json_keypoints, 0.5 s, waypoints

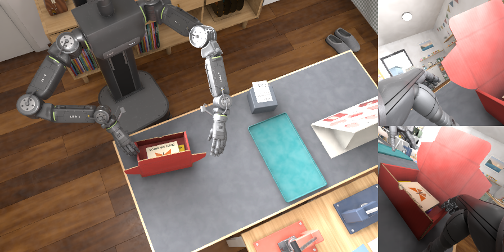R 538 -181 76, 22 21 -95, 97 1 23, 81, tips 12 -11 103, 18 89 104, 4 90 105, -10 90 102, -24 88 86. L 749 109 133, 30 -48 -83, -79 36 -50, 81, tips 13 11 103, 18 -89 104, 4 -90 106, -11 -90 102, -23 -87 86. Base. Camera 1031 -222 1440, -30 21 -93, 53 85 3
{"right": {"points": [512.1, -206.6, 190.4, 489.3, -181.5, 64.8, 587.3, -180.3, 87.5], "thumb": [12.3, -10.7, 103.1], "index": [18.0, 89.0, 103.9], "middle": [3.6, 90.4, 104.5], "ring": [-10.3, 90.1, 102.2], "little": [-23.6, 88.0, 85.6]}, "left": {"points": [712.2, 166.0, 232.6, 709.1, 127.2, 108.4, 788.2, 90.6, 158.5], "thumb": [12.7, 10.6, 103.2], "index": [17.5, -89.3, 104.2], "middle": [3.9, -89.8, 105.6], "ring": [-10.6, -89.9, 102.2], "little": [-23.1, -86.9, 86.3]}, "base": [0.0, 0.0, 0.000]}

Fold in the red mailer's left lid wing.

{"right": {"points": [515.9, -205.9, 185.5, 490.2, -180.8, 60.4, 588.7, -179.3, 80.9], "thumb": [12.4, -10.1, 103.3], "middle": [3.0, 88.8, 106.9], "little": [-24.0, 87.9, 85.4]}, "left": {"points": [672.6, 144.0, 234.9, 668.0, 104.6, 111.0, 743.6, 62.6, 162.4], "thumb": [13.0, 10.5, 103.1], "index": [17.5, -89.7, 104.4], "middle": [3.8, -90.5, 105.2], "ring": [-10.6, -89.8, 102.0], "little": [-23.4, -88.8, 85.8]}, "base": [0.1, -0.1, 0.000]}
